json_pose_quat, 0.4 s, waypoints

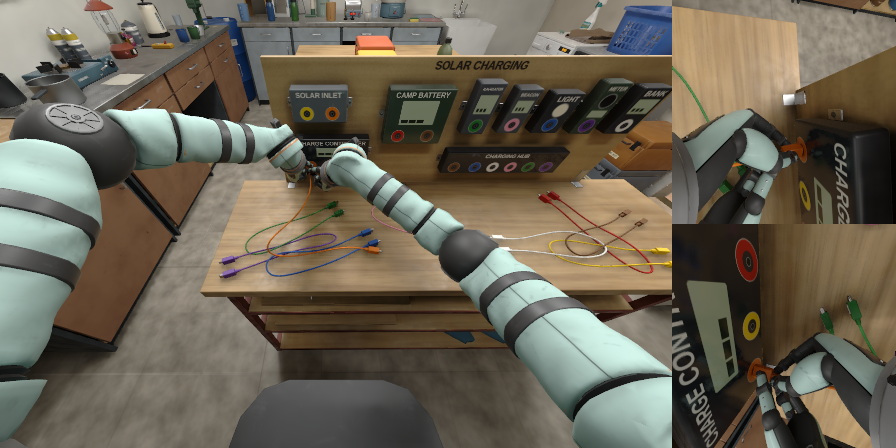R 679 72 97, 70 70 -13, -1 -17 -98, 0, tips 12 33 104, 16 47 106, 5 37 56. L 697 79 100, 75 -54 -39, 9 -50 86, 0, tips 14 -33 104, 13 -52 105, 6 -38 52. Base. Head 0 42. Camera 140 1 502, 65 0 -76, 0 -100 0
{"right": {"position": [0.679, 0.072, 0.097], "rotation": [0.594, -0.710, 0.246, -0.287], "gripper": 0.000, "thumb": [0.012, 0.033, 0.104], "index": [0.016, 0.047, 0.106], "middle": [0.005, 0.037, 0.056]}, "left": {"position": [0.697, 0.079, 0.100], "rotation": [0.438, 0.797, 0.242, 0.338], "gripper": 0.000, "thumb": [0.014, -0.033, 0.104], "index": [0.013, -0.052, 0.105], "middle": [0.006, -0.038, 0.052]}, "base": [0.000, 0.000, 0.000], "head": [0.001, 0.741]}

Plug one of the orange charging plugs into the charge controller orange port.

{"right": {"position": [0.679, 0.062, 0.101], "rotation": [0.594, -0.708, 0.246, -0.292], "gripper": 0.012, "thumb": [0.013, 0.021, 0.104], "index": [0.013, 0.058, 0.105], "middle": [0.005, 0.037, 0.063]}, "left": {"position": [0.691, 0.087, 0.106], "rotation": [0.438, 0.798, 0.243, 0.337], "gripper": 0.003, "thumb": [0.013, -0.030, 0.103], "index": [0.013, -0.053, 0.106], "middle": [0.005, -0.037, 0.053]}}
